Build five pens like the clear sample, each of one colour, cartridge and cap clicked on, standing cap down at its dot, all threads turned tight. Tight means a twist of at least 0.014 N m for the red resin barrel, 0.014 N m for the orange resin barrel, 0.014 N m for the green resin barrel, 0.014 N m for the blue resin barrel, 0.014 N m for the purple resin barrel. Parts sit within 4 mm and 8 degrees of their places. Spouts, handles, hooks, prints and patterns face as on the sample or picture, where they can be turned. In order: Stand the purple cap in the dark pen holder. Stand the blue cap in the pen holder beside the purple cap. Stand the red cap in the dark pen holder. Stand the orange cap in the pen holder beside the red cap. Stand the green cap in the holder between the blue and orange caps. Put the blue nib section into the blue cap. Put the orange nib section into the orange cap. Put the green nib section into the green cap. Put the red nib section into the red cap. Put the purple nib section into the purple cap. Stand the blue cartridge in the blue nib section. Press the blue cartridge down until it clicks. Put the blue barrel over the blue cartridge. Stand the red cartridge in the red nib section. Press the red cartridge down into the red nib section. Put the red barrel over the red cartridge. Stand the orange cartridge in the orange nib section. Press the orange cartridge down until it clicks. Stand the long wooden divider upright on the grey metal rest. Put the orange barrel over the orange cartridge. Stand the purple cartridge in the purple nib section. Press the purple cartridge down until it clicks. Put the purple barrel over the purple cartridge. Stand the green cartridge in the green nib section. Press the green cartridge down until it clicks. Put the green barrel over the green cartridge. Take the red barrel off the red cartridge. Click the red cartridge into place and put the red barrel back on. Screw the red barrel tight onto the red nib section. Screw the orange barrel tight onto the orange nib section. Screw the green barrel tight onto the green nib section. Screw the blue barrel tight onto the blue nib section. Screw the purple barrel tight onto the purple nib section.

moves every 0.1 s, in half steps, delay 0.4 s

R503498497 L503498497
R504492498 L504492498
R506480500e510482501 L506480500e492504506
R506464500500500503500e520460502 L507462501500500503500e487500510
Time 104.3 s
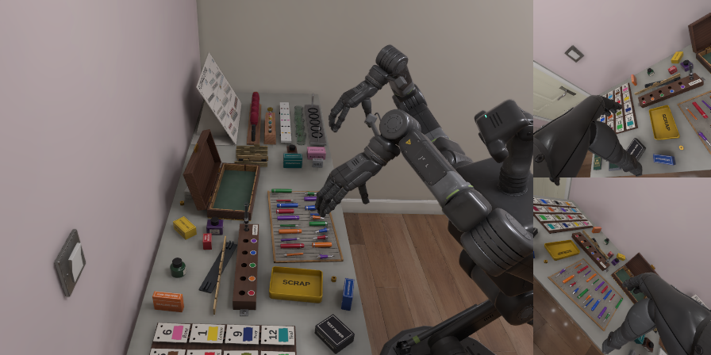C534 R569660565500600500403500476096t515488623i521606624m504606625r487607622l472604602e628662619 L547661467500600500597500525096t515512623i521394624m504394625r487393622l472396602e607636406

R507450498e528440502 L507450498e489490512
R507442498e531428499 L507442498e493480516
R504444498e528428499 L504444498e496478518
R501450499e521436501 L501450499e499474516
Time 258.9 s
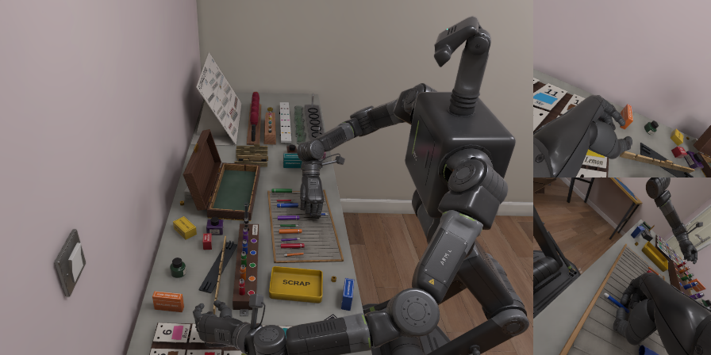C534 R545742557500600494504495400000t517535606i519556608m506543574r490541566l479539560e596691636 L468719439476534591597500526011t515472625i515434625m506457574r490459566l479461560e579689410

Rt500504499
Rm500500497r500500497
Rm500500497r500500497l501501498
hold
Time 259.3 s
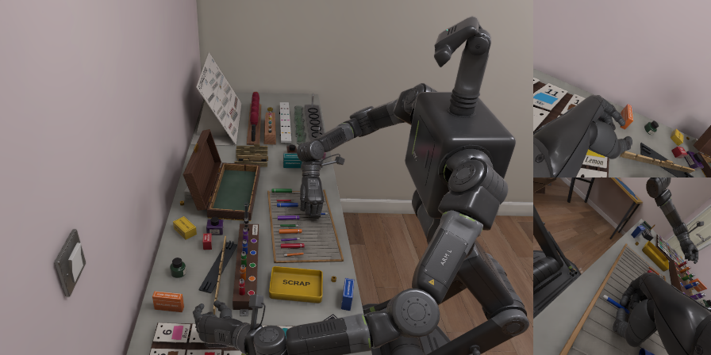C534 R545742556500600495504495400000t518534606i519554607m506543574r490541566l479539559e596691636 L468719438476534591597500526011t515472625i515434625m506457574r490459566l479461560e579689409

Rm500500497r500500497l501501498
R501498501
R501492501
R502490504i500497499m500501498r500501499l500500499
R502492507t500504498
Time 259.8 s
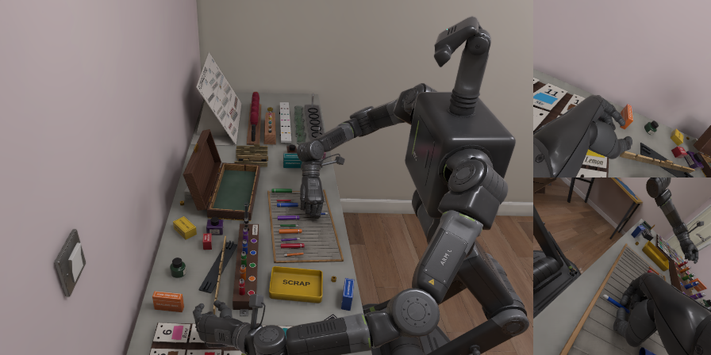C534 R545742556500600495504495400000t518535606i519554608m506543569r490541561l479540555e596691636 L468719438476534591597500526011t515472625i515434625m506457574r490459566l479461560e579689409

R502502510t500503499
R502510507i501497499
R500512503
R501510501
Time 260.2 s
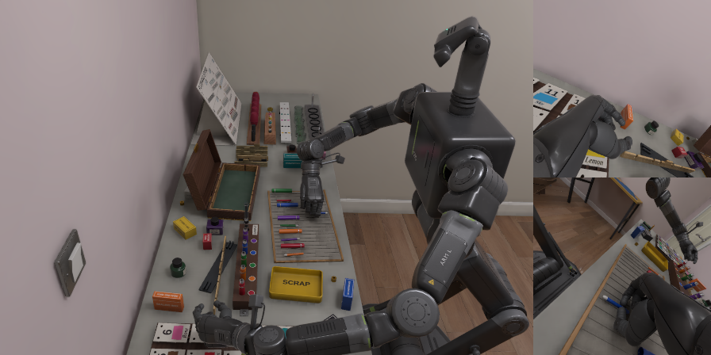C534 R545741557500600495504495400000t517536606i519554608m506544566r490541559l479541554e596691637 L468719438476534591597500526011t515472625i515434625m506457574r490459566l479461560e579689409

R501506501
R501498501500500500500
R501492501
R501486501
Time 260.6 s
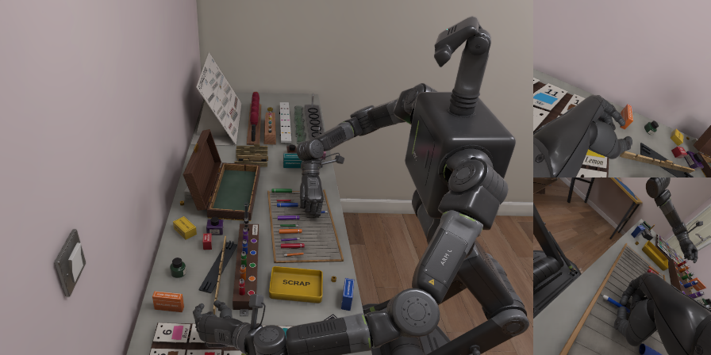C534 R545742558500600495504495400000t517537605i520553607m506544566r490541559l479541554e596691637 L468719438476534591597500526011t515472625i515434625m506457574r490459566l479461560e579689409

R501486501
hold
R503496500
hold
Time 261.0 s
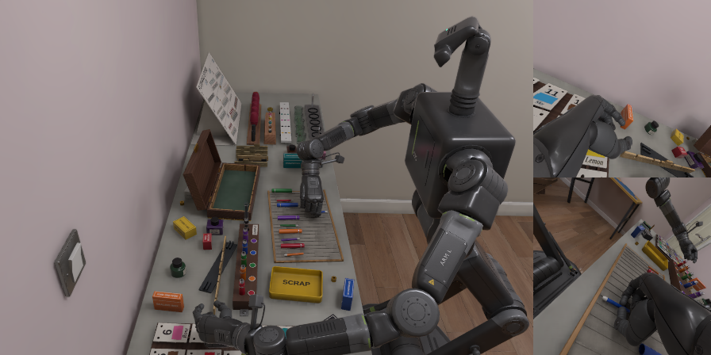C534 R545741558500600495504495400000t517536606i520553608m506544566r490541559l479541554e596690637 L468719438476534591597500526011t515472625i515434625m506457574r490459566l479461560e579689409

hold
Rt501503499i500496498
hold
hold
hold
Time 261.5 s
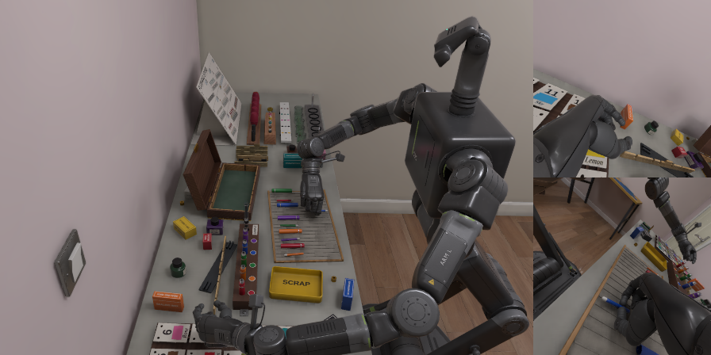C534 R545740558500600495504495400000t517536606i520553608m506544566r490541559l479541554e596690637 L468719438476534591597500526011t515472625i515434625m506457574r490459566l479461560e579689409

hold
R497478492503502503500t501506498i501495497
R490454482507506507500t501508496i502493495m500500499r499501498l500501499
R474432461516510521500m500500498l500501498
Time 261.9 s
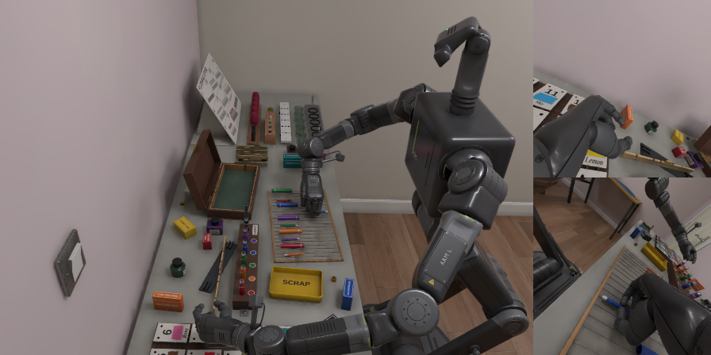C534 R545740558500600495504495400000t518536606i519553608m506544566r490541559l479541554e596690637 L468719438476534591597500526011t515472625i515434625m506457574r490459566l479461560e579689409

R459426441525516532500t501508496i501492495r500501498
R448428425526520545500m500501498r500501498
R439434416527520553500l500500499
R435446415522518560500
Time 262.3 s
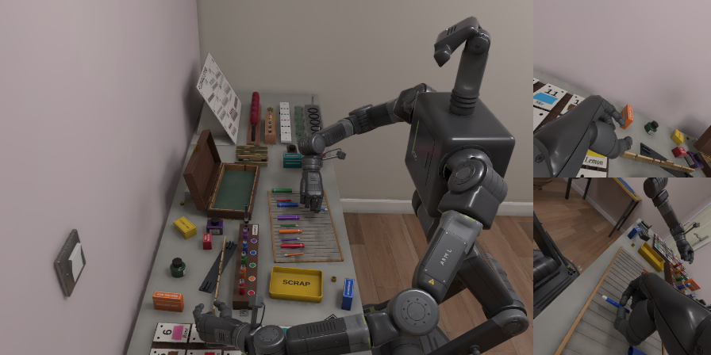C534 R542733554494600500501501400000t518537606i521553608m506544565r490542558l478541553e592689636 L468719438476534591597500526011t515472625i515434625m506457574r490459566l479461560e579689409

R432452415520514566500
R430460417514508569500
R429466418511500572500
R428474422507494573500
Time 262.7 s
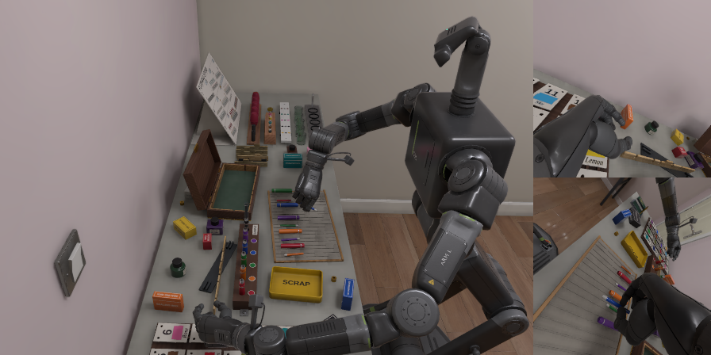C534 R529720539463591520485516402000t518537606i519553608m506545563r490543556l478542551e577692622 L468719438476534591597500526011t515472625i515434625m506457574r490459566l479461560e579689409

R426478424504486573500
R425484428503480572500
R422488431503474569500
R419498437503470566500
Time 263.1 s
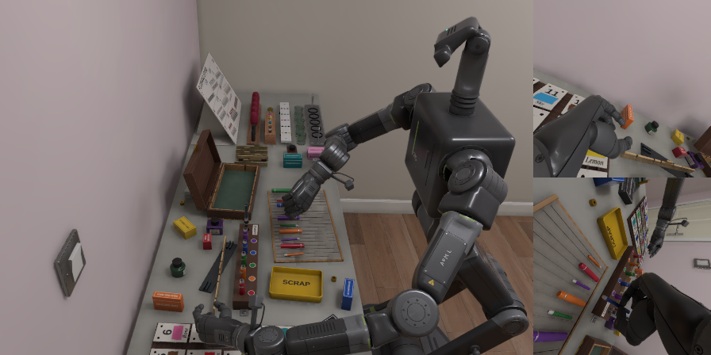C534 R514712523427562528475514404000t518537606i519553608m506545563r490543556l478542551e569697606 L468719438476534591597500526011t515472625i515434625m506457574r490459566l479461560e579689409

R420504445503468558500
R431514459505474544500
R449516478505482527500
R472514492
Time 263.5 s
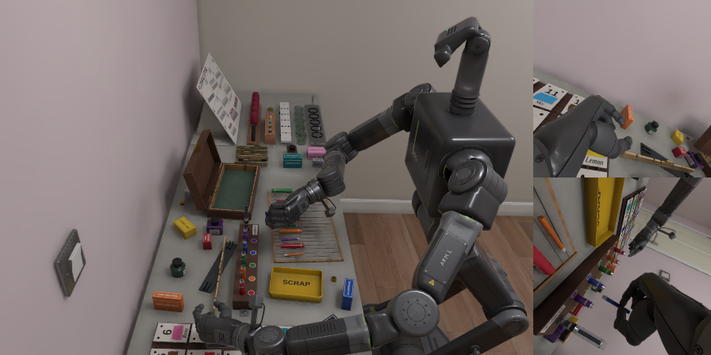C534 R497707508404522515486505401000t518537606i519553608m506545563r490543556l478542551e569701599 L468719438476534591597500526011t515472625i515434625m506457574r490459566l479461560e579689409

R490506502502496504500
hold
R502500504
hold
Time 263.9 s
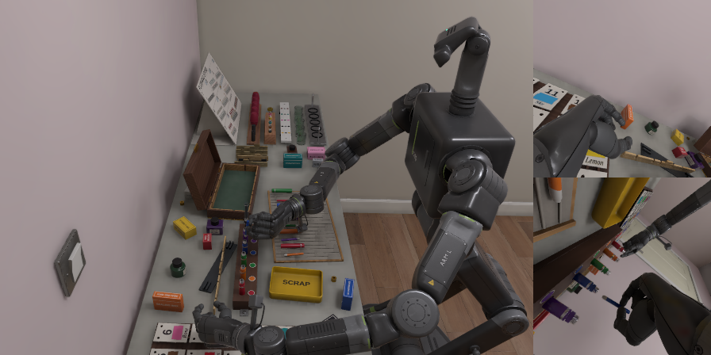C534 R486708501400501503497506400000t518537606i519553608m506545563r490543556l478542551e570703594 L468719438476534591597500526011t515472625i515434625m506457574r490459566l479461560e579689409

hold
hold
hold
R502498504
hold
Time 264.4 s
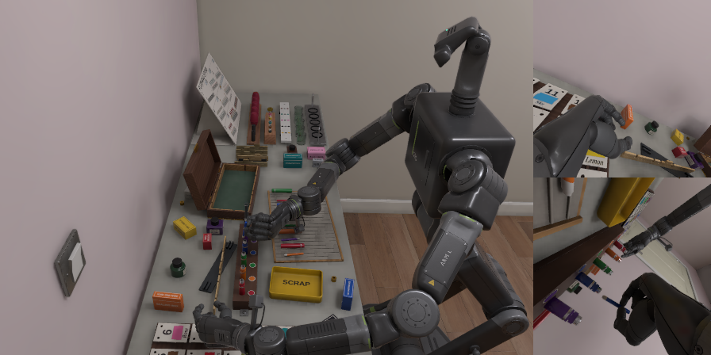C534 R486709501400500502498506400000t518537606i519553608m506545563r490543556l478542551e570703594 L468719438476534591597500526011t515472625i515434625m506457574r490459566l479461560e579689409

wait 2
R503498500497500492500
R501500499495500482500
R501500499494500477500e472470509
R501502499495500479500
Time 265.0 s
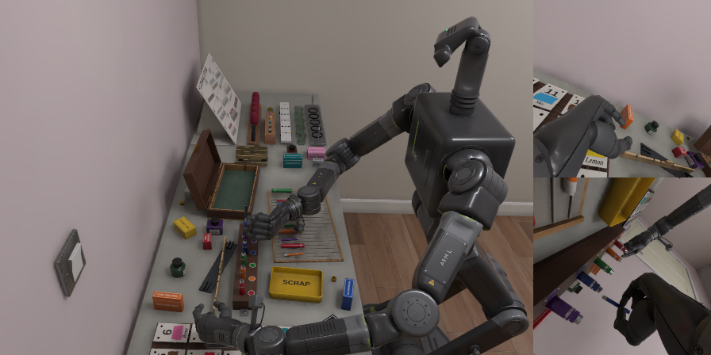C534 R486709502400500502498506400000t518537606i519553608m506545563r490543556l478542551e570703594 L468719438476534591597500526011t515472625i515434625m506457574r490459566l479461560e579689409

R501502501497500486500
hold
hold
hold
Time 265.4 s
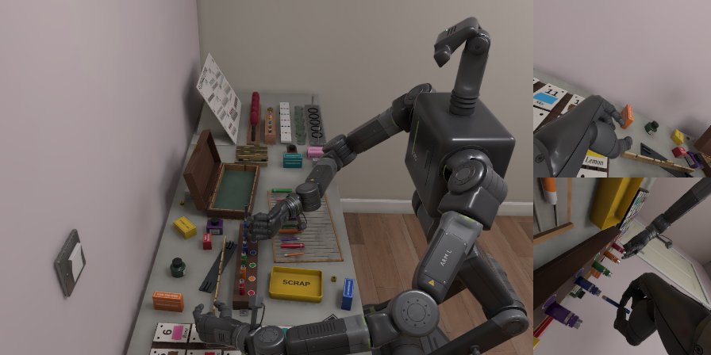C534 R486710501401513502499503400000t518537606i519553608m506545563r490543556l478542551e566699595 L468719438476534591597500526011t515472625i515434625m506457574r490459566l479461560e579689409

R501498501
R501498501499500499500
R501502501
R501504501
R501506501
R501504501
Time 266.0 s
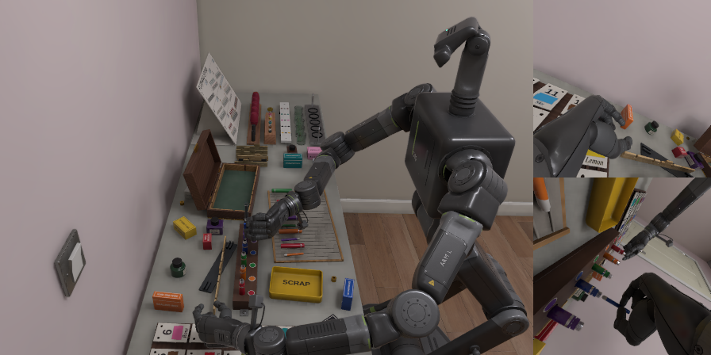C534 R486710501401517502499503400000t518537606i519553608m506545563r490543556l478542551e565698596 L468719438476534591597500526011t515472625i515434625m506457574r490459566l479461560e579689409

R501506501
R501506501
R501506501
R503504503
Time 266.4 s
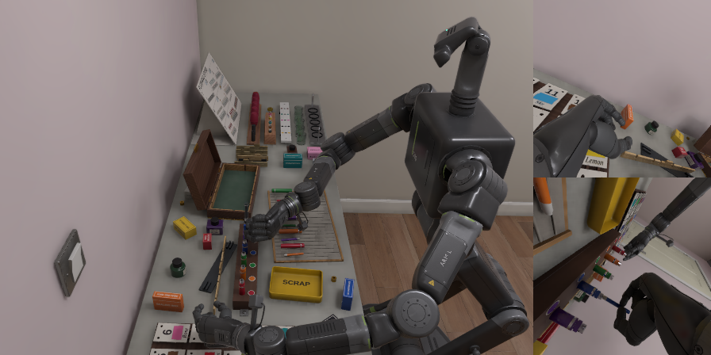C534 R486712501401517502499502400000t518537606i519553608m506545563r490543556l478542551e566699595 L468719438476534591597500526011t515472625i515434625m506457574r490459566l479461560e579689409

R503504503
hold
hold
Rt501504498i501495497
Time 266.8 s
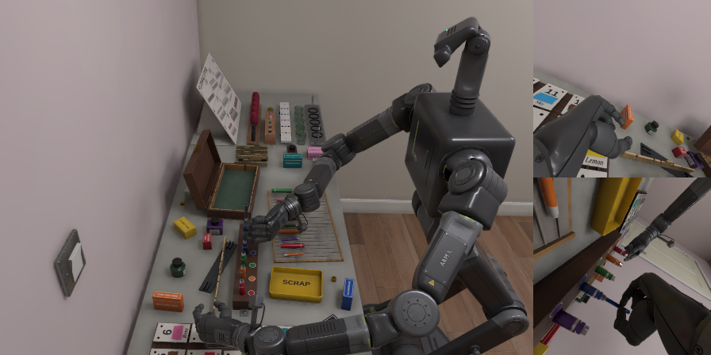C534 R486713501401517501499502400000t517537606i519553608m506545563r490543556l478542551e566699595 L468719438476534591597500526011t515472625i515434625m506457574r490459566l479461560e579689409

R502500504t501500500i500499500
Rt500499500i500501500
Rt500498500i500502500
R504496501t500497500i500503500
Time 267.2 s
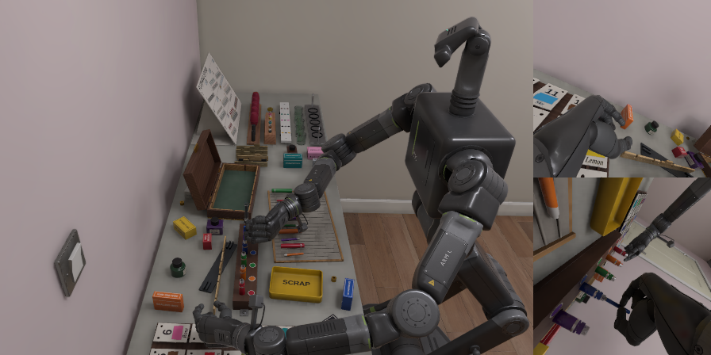C534 R486713501401517501499502400000t517537606i519553608m506545563r490543556l478542551e566699595 L468719438476534591597500526011t515472625i515434625m506457574r490459566l479461560e579689409

R507490501t500495500i499508500m500500502r500499502l500499501
R510482501t500495500i499508499m500499506r500498504l500500503
R513474501t500498500m500498508r500499503l500499503
R518462501m500499508r500499506l501499506
